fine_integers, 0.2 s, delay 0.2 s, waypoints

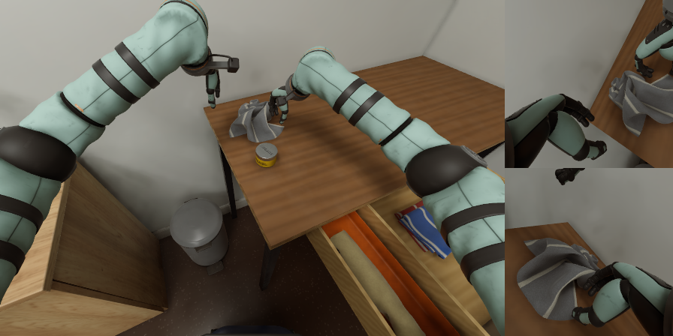R 715 -76 168, 1 1 -100, 90 43 1, 30, tips 13 18 104, 18 60 105, 3 60 105. L 675 98 252, 0 1 -100, -100 0 0, 35, tips 12 -16 104, 18 -63 105, 3 -63 105. Base. Head 0 36. Camera 215 0 530, 64 0 -77, 0 -100 0
71485,-7614,16768,16705,26551,171,2962,1251,1810,10425,1785,6042,10518,307,6021,10525,67508,9831,25188,-22202,22148,49,3485,1226,-1552,10416,1776,-6289,10540,321,-6305,10526,0,0,0,8,6208

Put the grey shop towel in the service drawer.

71544,-7604,16287,16796,26515,171,2942,1273,1838,10408,1793,6047,10534,308,6026,10530,67490,9901,25211,-22203,22148,51,3480,1238,-1531,10417,1773,-6295,10538,324,-6310,10522,93,43,-5,5,6209
